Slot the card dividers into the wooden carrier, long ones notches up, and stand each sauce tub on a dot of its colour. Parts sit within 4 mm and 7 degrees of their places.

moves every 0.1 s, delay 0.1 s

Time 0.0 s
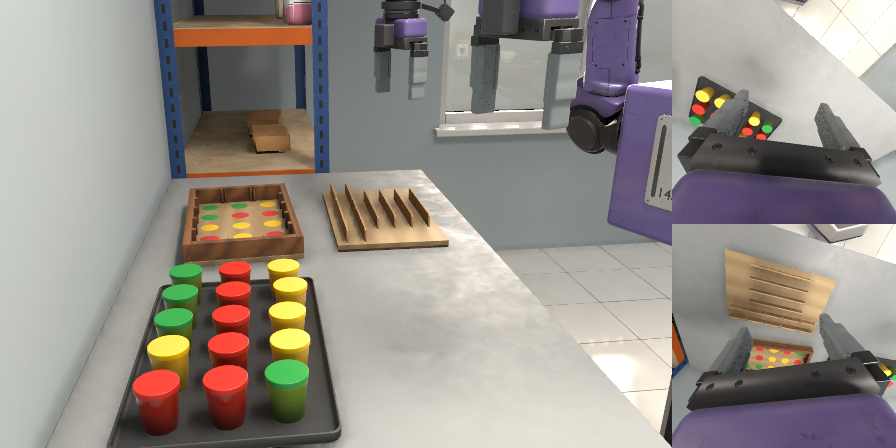C520 R529543544500600500550500413094e605488509 L548530421500600500549500413094e625509420

hold
R500497500 L500498500e500498500
R500491500e500491500 L500491500e500491500
R500482500e500482500 L500482500e500482500
R500473500e500475501 L500472500e498477502
R501465500e501470502 L500465500e494477505
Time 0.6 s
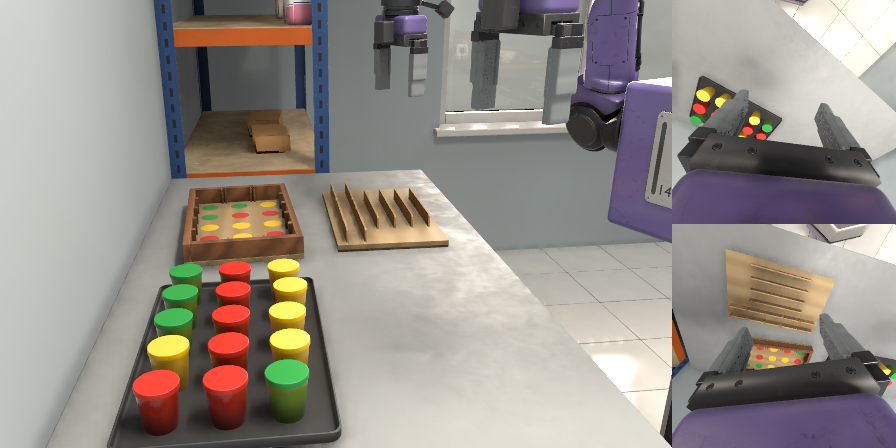C520 R529541544500600500550500413094e605486509 L548528421500600500549500413094e625507420

R501463500e501469502 L500464500e494477506
R500465500e501469501 L500466500e495475505
R500470500e500470500 L500470500e499471501
R500471500e500471500 L500471500e500470500
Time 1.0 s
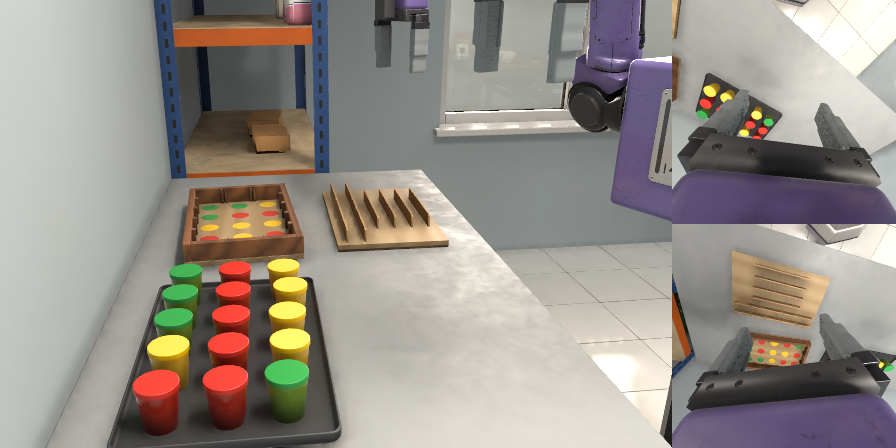C520 R529530544500600500550500413094e606477510 L548518421500600500549500413094e623499421

R500474500e499471499 L500474500e503467496
R500480500e499475498 L500480500e506467494
L500488500
hold
